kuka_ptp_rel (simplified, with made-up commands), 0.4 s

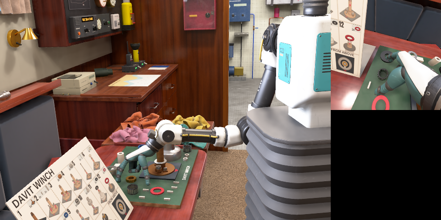R joints 10 2 88 10 -54 29, 537 -207 63, 16 41 -90, 93 -37 -1, 96, tips 16 -12 123, 24 106 124, 6 106 126, -10 40 66, -21 39 60. Torso joints 405. Base. Camera 478 971 677, -6 -96 -28, -100 7 -4

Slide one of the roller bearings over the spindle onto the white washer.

PTP_REL {A1 0.19, A2 -0.09, A3 -0.90, A4 0.00, A5 0.70, A6 -0.16}
GRIP(63.3)
SET_thumb({thumb_x -0.6, thumb_y 22.3, thumb_z 1.9})
SET_index({index_x -0.8, index_y -21.9, index_z 2.0})
SET_middle({middle_x -0.6, middle_y -22.7, middle_z -0.5})
